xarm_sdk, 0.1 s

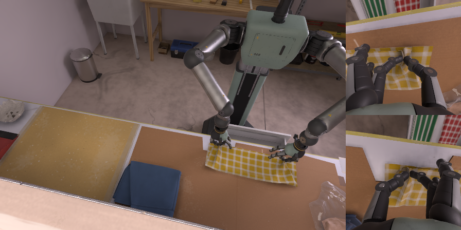R 556 -176 878, 0 5 -100, -22 97 5, 0, tips 0 4 142, 23 77 145, 0 20 145, -23 77 145. L 567 202 882, 0 -6 -100, 19 98 -6, 0, tips 0 9 144, 23 -78 145, 0 -7 147, -23 -78 145. Base. Camera 1230 -285 1979, -59 -14 -79, -23 97 1
right.set_servo_cartesian([556.4, -176.4, 877.9, 177.0, 0.5, -167.5])
right.set_gripper_position(0)
right.move_thumb(0.0, 3.7, 141.6)
right.move_index(23.0, 77.5, 145.2)
right.move_middle(0.0, 20.2, 144.9)
right.move_ring(-23.0, 77.2, 145.2)
left.set_servo_cartesian([566.7, 202.1, 882.1, -176.8, 0.6, 168.9])
left.set_gripper_position(0)
left.move_thumb(0.0, 9.2, 144.3)
left.move_index(23.0, -78.3, 144.9)
left.move_middle(0.0, -7.2, 147.1)
left.move_ring(-23.0, -77.7, 144.8)
base.move(0.0, 0.0, 0.0)

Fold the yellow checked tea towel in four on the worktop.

right.set_servo_cartesian([556.4, -176.7, 877.3, 177.0, 0.6, -167.5])
right.move_thumb(0.0, 8.7, 137.6)
right.move_index(23.0, 84.5, 142.2)
right.move_middle(0.0, -1.8, 135.9)
right.move_ring(-23.0, 84.2, 142.2)
left.set_servo_cartesian([566.8, 202.4, 881.9, -176.9, 0.6, 168.9])
left.move_thumb(0.0, -2.8, 137.3)
left.move_index(23.0, -84.3, 141.9)
left.move_middle(0.0, 16.8, 132.1)
left.move_ring(-23.0, -83.7, 141.8)
